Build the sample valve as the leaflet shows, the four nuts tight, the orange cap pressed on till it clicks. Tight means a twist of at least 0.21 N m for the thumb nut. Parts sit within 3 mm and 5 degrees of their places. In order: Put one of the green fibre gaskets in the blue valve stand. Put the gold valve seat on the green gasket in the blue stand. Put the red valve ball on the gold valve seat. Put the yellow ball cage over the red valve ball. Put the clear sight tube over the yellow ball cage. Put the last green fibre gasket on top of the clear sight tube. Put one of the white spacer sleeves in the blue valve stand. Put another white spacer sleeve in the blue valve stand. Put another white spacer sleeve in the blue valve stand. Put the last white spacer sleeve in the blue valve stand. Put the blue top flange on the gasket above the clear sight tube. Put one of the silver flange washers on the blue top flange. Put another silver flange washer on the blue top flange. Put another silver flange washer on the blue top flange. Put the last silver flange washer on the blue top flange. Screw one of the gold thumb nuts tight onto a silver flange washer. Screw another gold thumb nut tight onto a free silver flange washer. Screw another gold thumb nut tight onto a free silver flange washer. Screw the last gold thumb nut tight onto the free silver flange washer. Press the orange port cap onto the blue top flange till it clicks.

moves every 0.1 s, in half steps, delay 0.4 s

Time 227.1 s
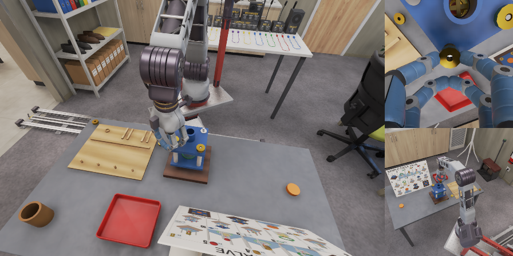C546 R490607336500600500574500433021t518483646i518520647m482505643r482494643e507513422

R500512500
R500508500
hold
R500500500
hold
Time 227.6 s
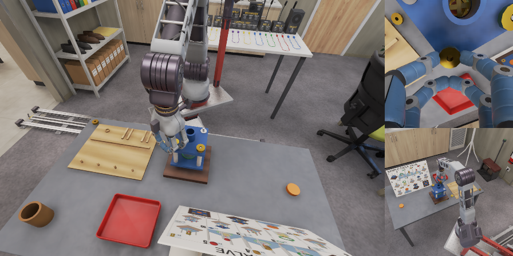C546 R490610336500600500574500433021t518483646i518520647m482505643r482494643e506513421

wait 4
R502500501t500512495i500482493m500492496r500508496
Rt500504499i500494499m500497499r500502499
Rt500499500i500501500m500501500r500499500
hold
Rt500499500i500501500m500501500
Rm500501500r500499500
Rt500498500i500503500m500503500r500497500
Rt500497500m500502500
Rt500498499r500498500
Ri500500499m500507502r500494502
Rt500501500i500498500m500509503r500492503
R507502495i500497500m500509503r500491503
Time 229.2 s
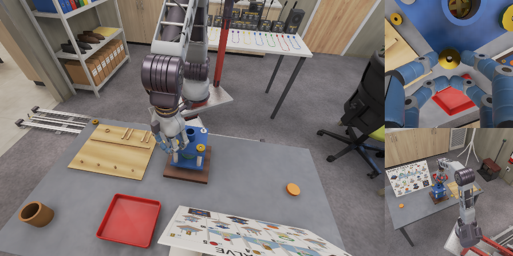C546 R491610336500600500574500433027t518480647i518523647m482508643r482491643e507513421

R519502489i500497500m500507502
R537502494r500496501
R541500507
R509502531t501508498
R467500539t501510497
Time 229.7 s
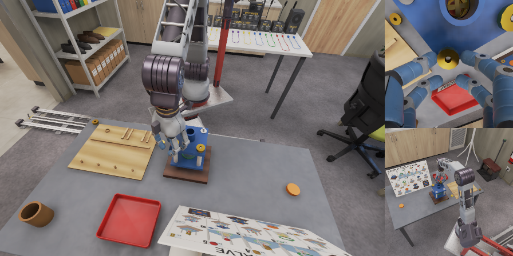C546 R492610335500600500574500433032t518474648i518522647m482519646r482481646e507514421

R455500518t500505498i500495499m500496499r500504499
R466500483t500499500i500499500m500501500r500499500
R460502473t500498501
R454500475500500500500t500498501
R490502466i500490498
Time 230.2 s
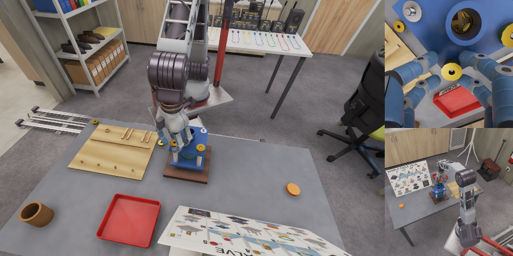C546 R491610340500600500574500433026t519481646i518523647m482520646r482480646e507512425

R532502458i500486497
R547502483i500492498
R534500517i500499500
R541500530
R545500523t501506499i500503501
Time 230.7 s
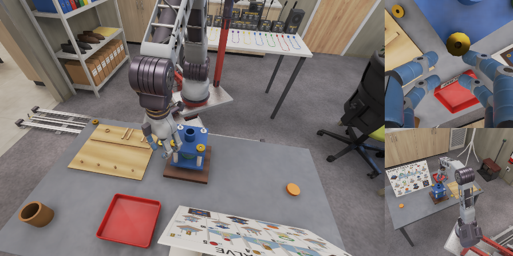C546 R488610332500600500574500433026t519479647i518521646m482521646r482479646e505515417

R510500534t501510498
R466500541t500511497
R455500518
R466500483t500499500
R460502473
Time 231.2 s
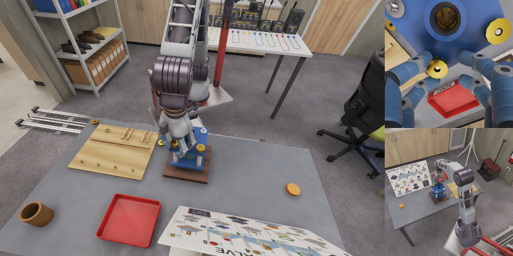C546 R495610338500600500575500433025t519479647i518521647m482521646r482479646e508513423

R455500477i500494498
R490502466i500489497
R532502458i500486497
R547502483
R534498517i500499500
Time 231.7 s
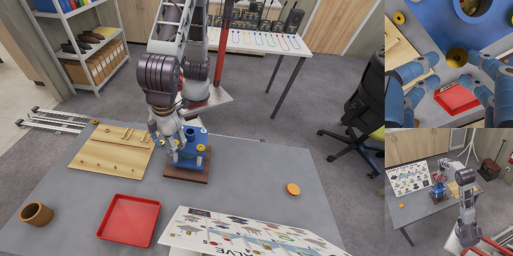C546 R485610335501600500574499433033t519480646i518529648m482521646r482479646e505514421

R541498530i500502501
R545500523t501506499
R510500534t501510498
R466500541t500511497
R455500518t500505499
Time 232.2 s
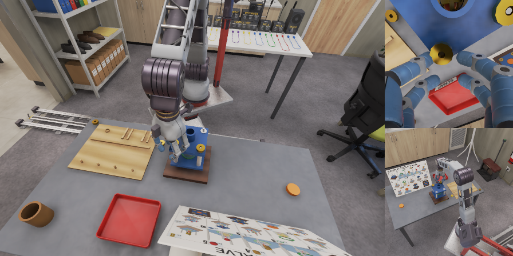C546 R493610334500600500575500433031t518472648i518519646m482521646r482479646e507514420

R466502483t500499500
R458502472
R455500477
R490502466i500490498
R534502459i500486497
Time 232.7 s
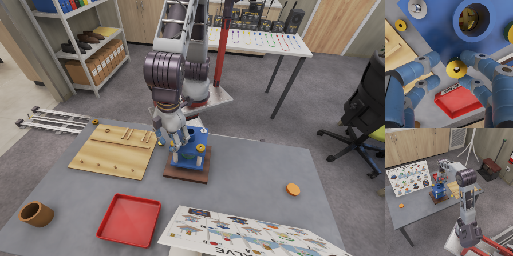C546 R490610337501600500575499433030t519481646i518527648m482521646r482479646e507513423

R545502482
R534498517i500499499
R541500530i500502500
R546500525i500503501
R510500534t500510498
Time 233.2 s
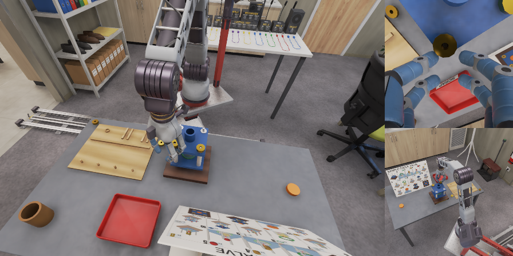C546 R491610332500600500575500433026t518476647i518518646m482521646r482479646e506515417

R466500541t500511498
R455500518t500505499
R464500482t500499500
R458502472
R455502477
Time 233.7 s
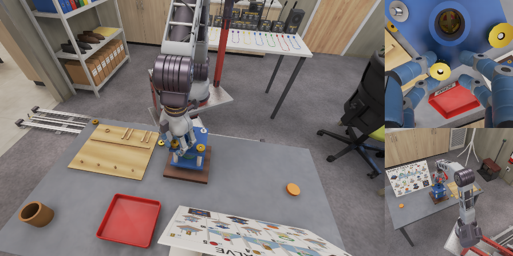C546 R493610340500600500575500433024t518480646i518521647m482521646r482479646e508512425

R492502467i500489498
R534502459i500486497
R545500482i500492498
R534498517i500499500
R539500529i500502501
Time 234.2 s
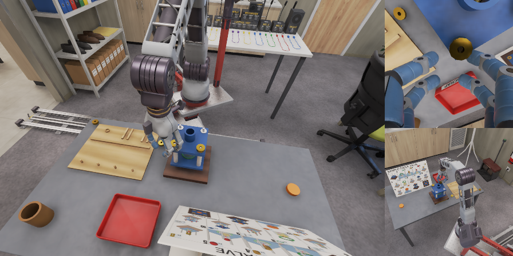C546 R487610333501600500574499433027t519479646i518523647m482521646r482479646e504515419

R546502525t501506499i500503501
R510500534t501510498
R466498541t500511498
R455500518
R466502483t500499500
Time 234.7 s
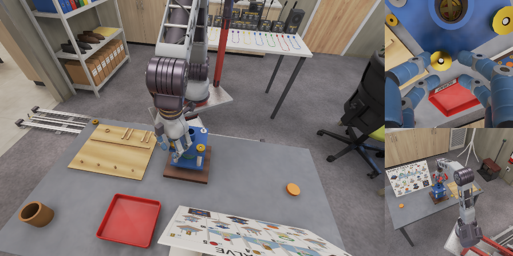C546 R496611336500600500575500433032t518471648i518520647m482521646r482479646e508513421

R460502473
R455500477i500494498
R490502466i500489497
R532502458i500486497
R547500483
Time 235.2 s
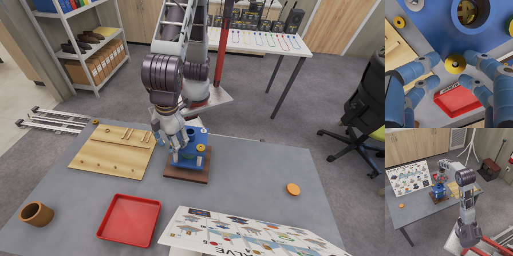C546 R488611337501600500575499433033t519480646i518530648m482521646r482479646e506513422

R534498517i500499500
R539498529i500502501
R547500522t501506499
R524500523t501510498
R490500529t500512498
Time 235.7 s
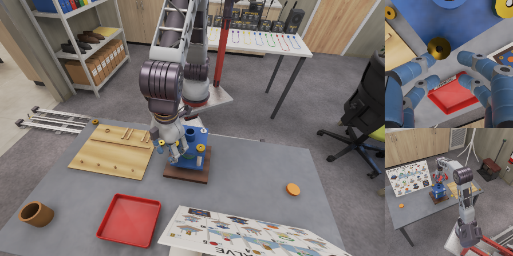C546 R491610333500600500575500433028t518474647i518518646m482521646r482479646e506515419

R481500524t500508498
R490500511t499500500
Rt500497500
Rt500496501
hold
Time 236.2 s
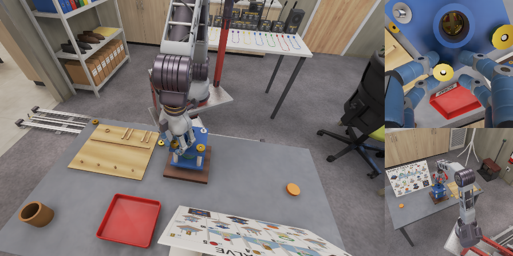C546 R495611339500600500574500433022t519482646i518520647m482521646r482479646e508512424

R493500505
R481500515
R475500505
R474500480
R469502469m500499500
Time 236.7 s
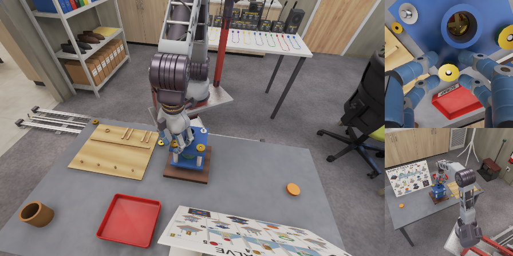C546 R493611340500600500574500433025t519479647i518520647m482521646r482479646e508512424

R450500475
R471502474i500492498
R514502458i500487497
R546502467i500488497
R538500504i500497499
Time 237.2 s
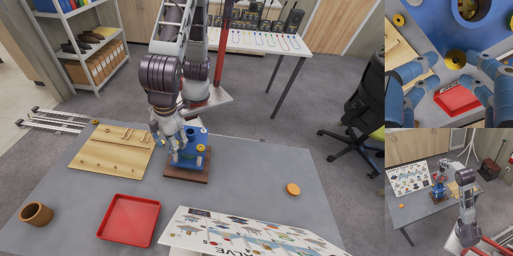C546 R487611336501600500574499433036t519479647i518531649m482521647r482479646e505514421

R534498526i500501501
R548500524t501504499
R529500526t501507498
R486500542t501512497i500501500
R455498531t500510498
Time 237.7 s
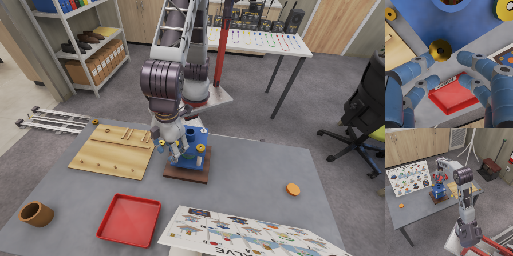C546 R493611334500600500575500433032t518471648i518519646m482521647r482479646e507514419

R462500496t500502500
R464502473t500498501
R451500477i500496499
R471500474i500492498
R516502459i500487497
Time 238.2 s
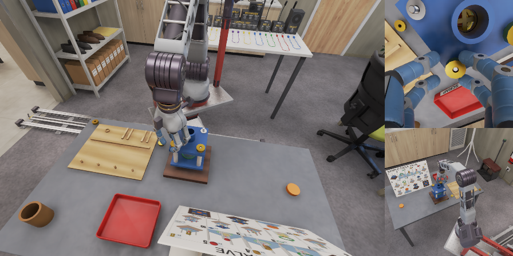C546 R491611339501600500575499433026t519482646i518525647m482521647r482479646e507512424

R546502467i500488497
R538500504i500497500
R534498526i500501501
R548500524
R529500526t500507498
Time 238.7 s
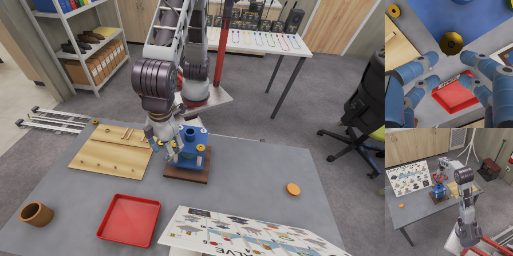C546 R490611331500600500574500433025t518477647i518519645m482521647r482479646e506515417

R486500542t500511497i500501500
R457498532t500510497
R462500496t500502499
R464502473t500499501
R451502477t500497501
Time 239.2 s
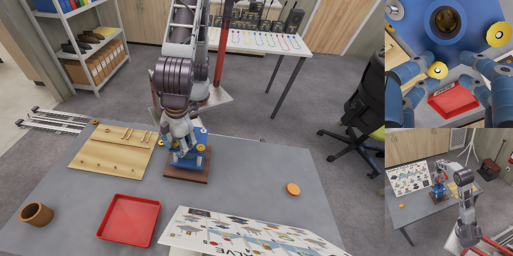C546 R493611340500600500575500433024t518480646i518520647m482521647r482479646e508512424

R471500474i500492498
R514500458i500486497
R544502466i500487497
R538502504i500497499
R534498526i500501501
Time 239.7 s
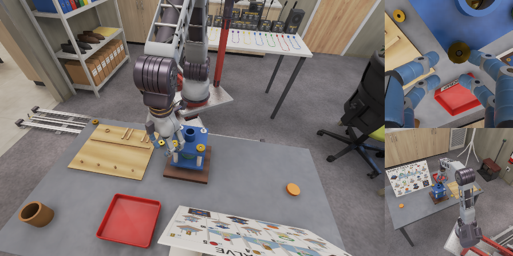C546 R485611335501600500574499433034t519479646i518529648m482521647r482479646e504514420

R549500527i500503501
R532502530501494498500t502506499
R486500542500484500500t501512498
R457498528500476500500t500510498
R466500492500474500500t500502499
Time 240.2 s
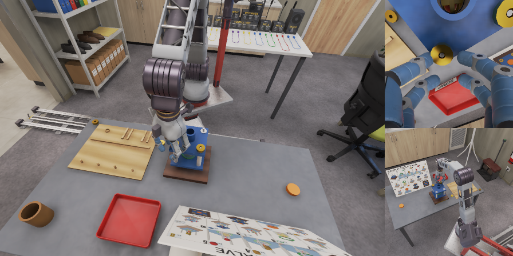C546 R494611335500600500575500434034t518470648i518520646m482521647r482479646e508514420

R489502468501472498500t500499500
R504500470500472500500
R510500485500478500500t500498500i500494499
R507500495t500499500
hold
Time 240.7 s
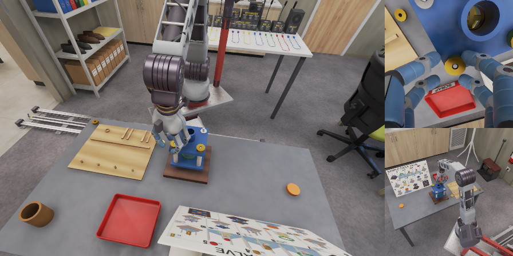C546 R491611336501600500587499451028t519481646i518525647m482521647r482479646e507513422

hold
Rt500499500i500499499m500498500r500501500
Ri500499500m500494500r500505500
R500500500500504500500r500508500
R497500501500516500500m500495500r500504500
R496500503500530500500m500495500r500504500
R494500504500538500500i500498500m500499500r500501500
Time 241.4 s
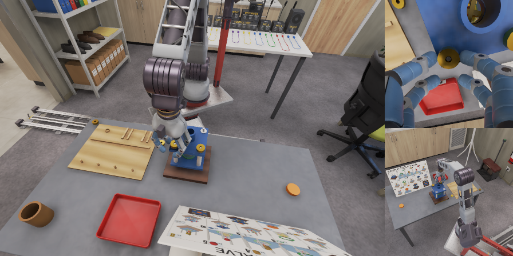C546 R492611335500600500591500458028t519478646i518522647m482519647r482480646e507514420

R494500504500540500500t500514495i500479492m500482491r500519492
R494500504500540500500t500526489i500463481m500467480r500533480
R496500504500540500500t500531483i500455471m500461471r500539471
R496498504500540500500t500529484i500457472m500468477r500532476
R496498504500540500500t500530484i500456472m500467477r500533477
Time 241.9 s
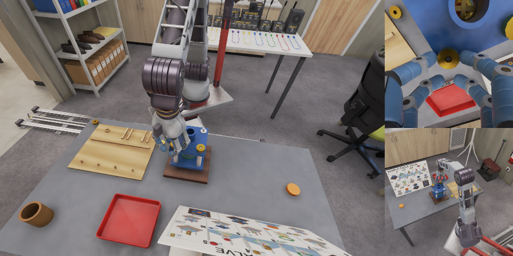C546 R491611335500600500575500434022t519481645i518519646m482507643r482493643e506514420

R497498505500540500500
R497498505500538500500
R497498505502530501500
R498498504502520501500
R499498502500514500500
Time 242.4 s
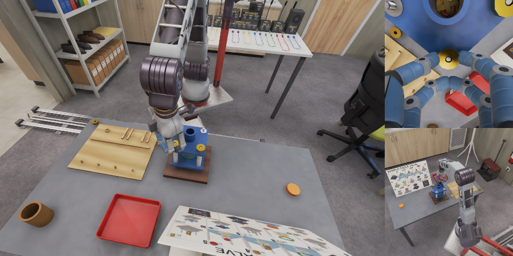C546 R490611337501600500552500414020t518482645i518518646m482504642r482495642e506513421

R499498502500514500500
R498498504500516500500
R498498504500516500500
R499498502500514500500
R499498502500514500500
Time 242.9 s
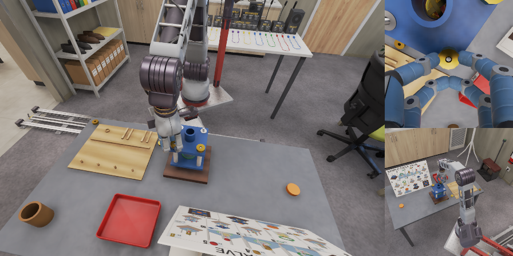C546 R490611337500600500535500406020t517482645i518518646m482504642r482495642e506513422

R499498502500514500500
R498498504500516500500
R498498504500516500500i499456471r500533476
R498498504500516500500i499456471
R499498502500514500500i498456472
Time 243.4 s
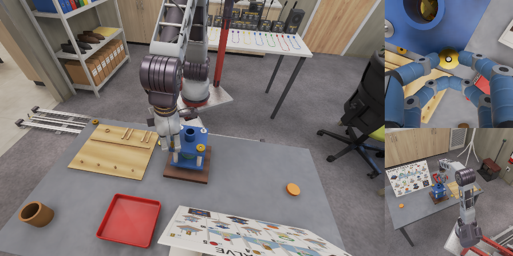C546 R489611338500600500525500403020t517482645i518518646m482504642r482495642e506513423

R499498502502514501500i498456472
R501498503502516501500i498456472
R500500504501516498500i498456472
R500498504501516498500i498456471
R498498504500518500500i498456472
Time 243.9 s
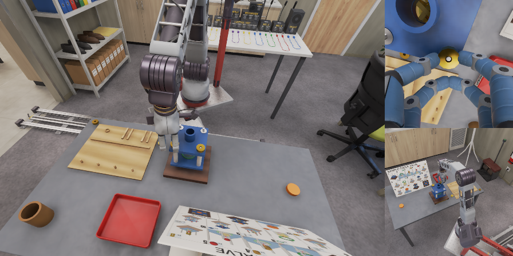C546 R489611338500600500513500401020t517482645i518518646m482504642r482495642e506513423

R500498504500526500500i498456472
R499498506500534500500t502529484i498456472
R500500500500492500500i497456471
R499500497i497456472
Ri497456472
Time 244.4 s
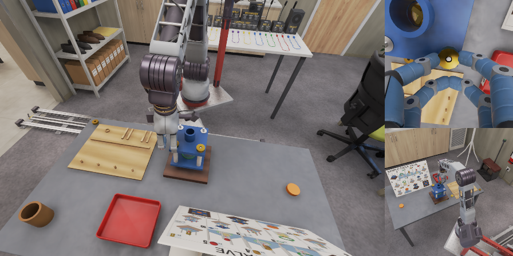C546 R489611339500600500496500400020t517482645i518518646m482504642r482495642e506513423

Ri497456471
Ri497456471
R502500501500506500500i497456471
R501500503500514500500i497456471
R501500503500520500500i497456471
R500500504500524500500i497456472
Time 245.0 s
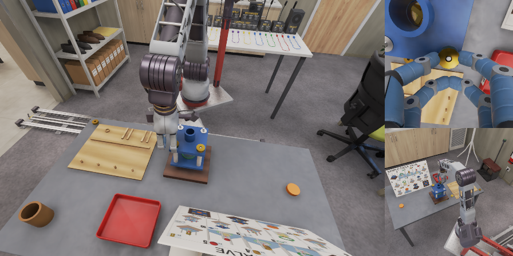C546 R489611339500600500503500400020t518482645i518518646m482504642r482495642e506513423

R500500500500498500500i497456472
Ri497456472
Ri496456472
Ri496456471
Ri496456471
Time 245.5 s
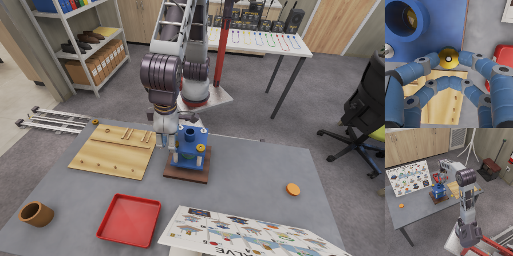C546 R489611339500600499493499400020t517482645i518518646m482504642r482495642e506512424

Rt501524488i497463479m500473482r500528482
Rt500510497i498484495m500489495r500512495
Rt500499500i500500501m500499500r500501500
Ri500501500m500501500r500500499
Rr500500499
Rt500500499i500500499m500500499r500500499
Rt500498500i500501500m500501500r500498500
Rt500493500i500505499m500509501r500491501
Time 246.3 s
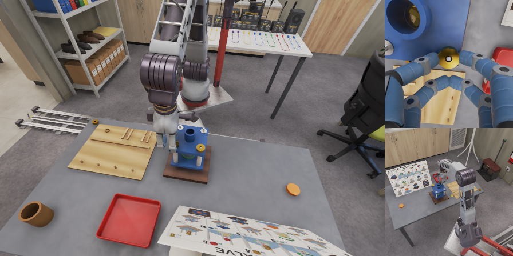C546 R489611339500600500497500400024t517480645i518521647m482507643r482493643e506512424

Rt501488501i500509500m500517503r500483503
Rt501491501i500507500m500517503r500483503
Rt501496501i500503500m500513502r500487502
Rt500501501m500507501
R500498500t500503500
R497482501m500502500r500498500
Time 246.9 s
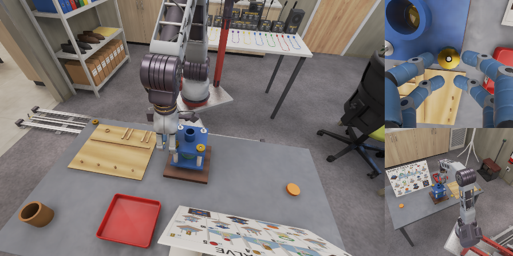C546 R489611339500600500496500400042t518470646i518528646m482520645r482479646e506512424

R493464505
R473462518500506500500m500501500
R452472534500510500500
R422492552500516500500
R403506568500518500500
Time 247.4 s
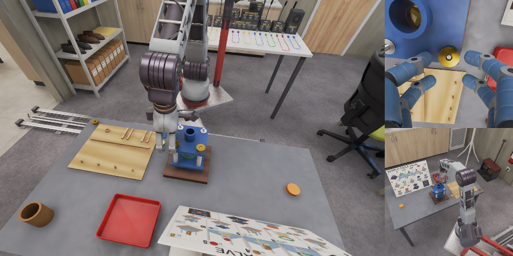C546 R488607340500600499496499400040t518472646i518528646m482527646r482472646e506512425

R390524577500522500500
R385530581502522501500
R383538582502522501500
R383542580502522501500
R386546579502522501500
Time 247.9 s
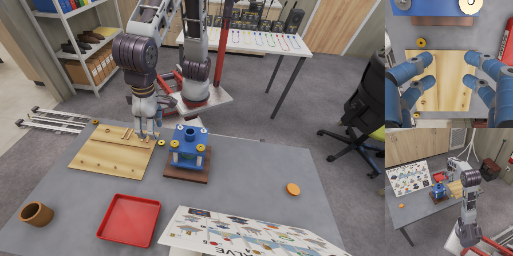C546 R469606352500600499483499401040t518472646i518528646m482527646r482472646e502510433

R388548580502522501500
R386550579501522503500
R386552579501522503500
R388552580501522503500
R389554578500522500500
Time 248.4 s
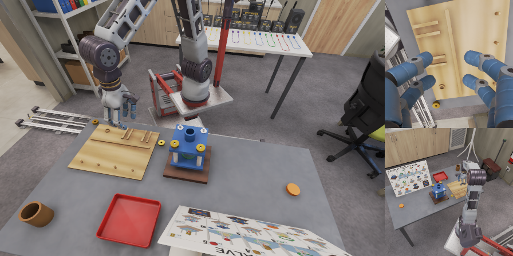C546 R439617371501600500464500407040t518472646i518528646m482527646r482472646e492511435

R390554577502522501500
R391554575502522501500
R403548568501518503500
R417544559501516503500
R437534545501512503500
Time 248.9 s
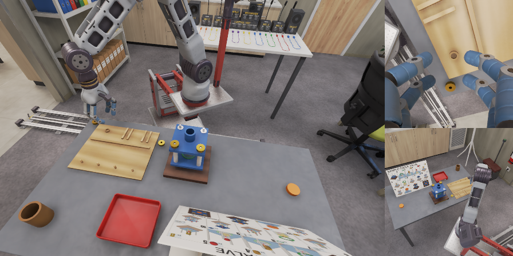C546 R411630390501600500447500415040t518472646i518528646m482527646r482472646e474517435

R452526532502510501500
R473514518
R488506505499502502500
R500500500499500502500
hold
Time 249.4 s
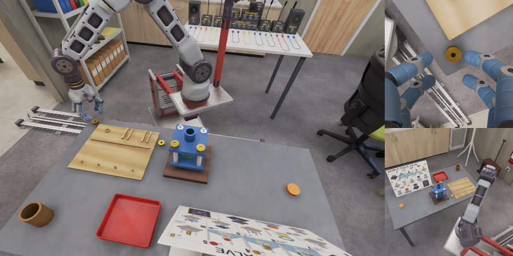C546 R390640404501600500436501424040t518472646i518528646m482527646r482472646e460524436

hold
R500510496
R502520492
R502530492501498498500
R501530494
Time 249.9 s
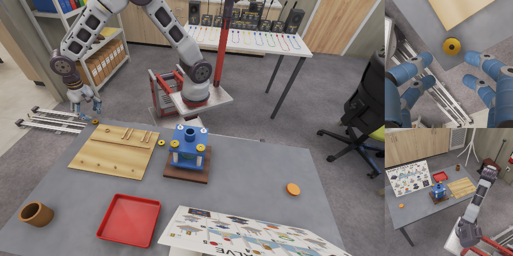C546 R390640404500600500435500424040t518472646i518528646m482527646r482472646e459524436

R499526497
R500522500
R500516500
R500512500
hold
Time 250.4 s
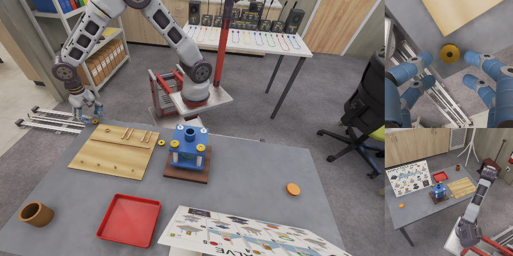C546 R390647402501600501436501423040t518472646i518528646m482527646r482472646e456527434

hold
R500500500
hold
hold
Rt500503500i500497500m500497500r500503500
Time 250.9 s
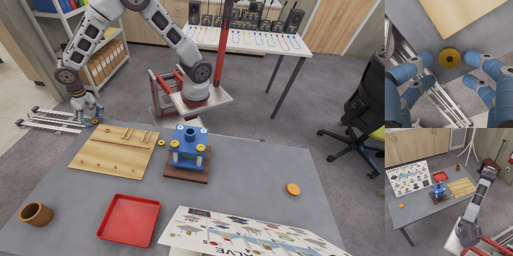C546 R390649403501600500436501423039t518472646i518528646m482527646r482472646e455528434

Rt500506500i500494500m500494500r500506500
Rt500509500i500491500m500491500r500509500
Rt500511500i500489500m500489500r500511500
Rt500510500i500489500m500490500r500511500
Rt500503498i500494498m500495498r500505498
Rt500508496i500486494m500490495r500510495
Rt500514493i500478489m500484491r500516491
Rt500515494i500479491r500514493
Rt500517494i500478492m500489496r500511496
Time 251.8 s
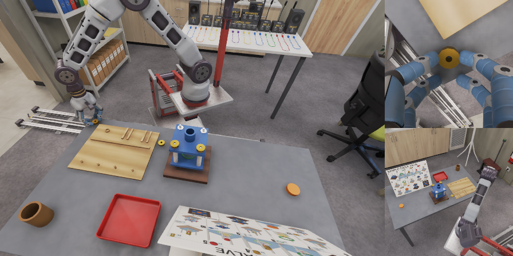C546 R390649403501600500436501423023t518481647i518520647m482515646r482485646e455528434

Ri500479492
hold
Ri500477490
hold
R500494500
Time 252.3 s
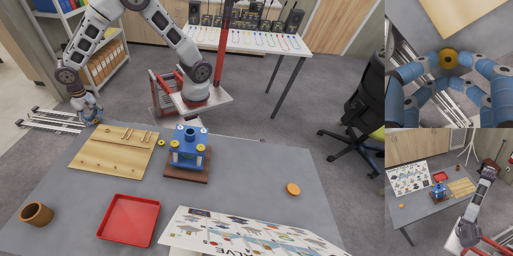C546 R390649403501600500436501423021t518482646i518519646m482506641r482494641e455528434

R501486498
R508468497
R520452492
R547434481
R574428468500502500500
R599426458
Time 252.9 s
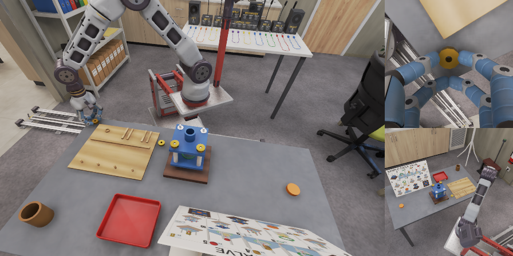C546 R390648402500600500436501423021t518482646i518519646m482506642r482494642e456527434

R613432454
R622436449500500500500
R625442449
R627446448500502500500
R629450449
